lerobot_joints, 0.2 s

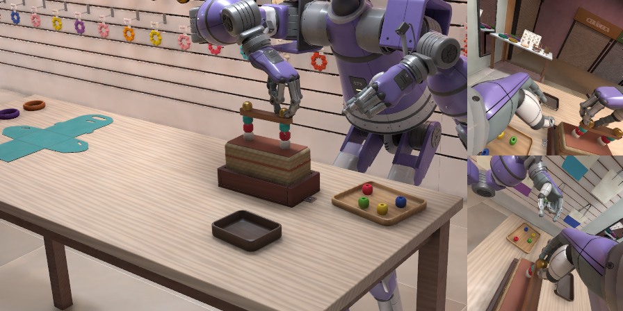R joints 131 13 -80 74 107 -69 -21, 542 108 203, -1 0 -100, 12 99 -1, 19, tips 15 30 124, 24 63 126, 6 63 126, -10 41 57. L joints 54 44 19 125 68 -84 65, 513 259 226, 30 -76 -57, -93 -37 0, 22, tips 15 -21 125, 15 -73 125, 6 -44 74, -10 -40 66. Torso joints 322. Base. Camera 1855 1078 736, -71 -61 -36, -63 77 -5
{"right_j1.pos": 130.5, "right_j2.pos": 12.5, "right_j3.pos": -79.6, "right_j4.pos": 74.2, "right_j5.pos": 106.6, "right_j6.pos": -69.0, "right_j7.pos": -20.8, "right_grip.pos": 20, "right_thumb_x.pos": 14.8, "right_thumb_y.pos": 29.6, "right_thumb_z.pos": 124.2, "right_index_x.pos": 24.4, "right_index_y.pos": 63.4, "right_index_z.pos": 125.7, "right_middle_x.pos": 6.3, "right_middle_y.pos": 63.3, "right_middle_z.pos": 125.6, "right_ring_x.pos": -9.8, "right_ring_y.pos": 41.3, "right_ring_z.pos": 57.0, "left_j1.pos": 54.2, "left_j2.pos": 43.9, "left_j3.pos": 19.0, "left_j4.pos": 125.1, "left_j5.pos": 67.8, "left_j6.pos": -83.9, "left_j7.pos": 65.3, "left_grip.pos": 23, "left_thumb_x.pos": 15.1, "left_thumb_y.pos": -21.2, "left_thumb_z.pos": 124.6, "left_index_x.pos": 15.2, "left_index_y.pos": -72.5, "left_index_z.pos": 125.3, "left_middle_x.pos": 6.2, "left_middle_y.pos": -43.6, "left_middle_z.pos": 73.9, "left_ring_x.pos": -10.1, "left_ring_y.pos": -40.3, "left_ring_z.pos": 66.1, "t1.pos": 321.7, "forward.pos": 0.0, "left.pos": 0.0, "turn_left.pos": 0.0}

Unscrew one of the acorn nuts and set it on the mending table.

{"right_j1.pos": 135.3, "right_j2.pos": 15.6, "right_j3.pos": -85.8, "right_j4.pos": 85.7, "right_j5.pos": 93.5, "right_j6.pos": -62.2, "right_j7.pos": 13.2, "right_grip.pos": 26, "right_thumb_x.pos": 14.8, "right_thumb_y.pos": 26.2, "right_thumb_z.pos": 124.2, "right_index_x.pos": 24.4, "right_index_y.pos": 68.0, "right_index_z.pos": 125.8, "right_middle_x.pos": 6.3, "right_middle_y.pos": 67.3, "right_middle_z.pos": 125.6, "right_ring_x.pos": -9.9, "right_ring_y.pos": 40.6, "right_ring_z.pos": 58.3, "left_j1.pos": 54.1, "left_j2.pos": 43.8, "left_j3.pos": 19.1, "left_j4.pos": 125.1, "left_j5.pos": 67.8, "left_j6.pos": -83.9, "left_j7.pos": 65.1, "left_grip.pos": 23, "left_thumb_x.pos": 15.2, "left_thumb_y.pos": -20.8, "left_thumb_z.pos": 124.6, "left_index_x.pos": 15.0, "left_index_y.pos": -72.7, "left_index_z.pos": 125.3, "left_middle_x.pos": 6.1, "left_middle_y.pos": -43.4, "left_middle_z.pos": 73.2, "left_ring_x.pos": -10.1, "left_ring_y.pos": -40.3, "left_ring_z.pos": 66.2, "t1.pos": 322.1, "forward.pos": 0.0, "left.pos": 0.1, "turn_left.pos": 0.0}
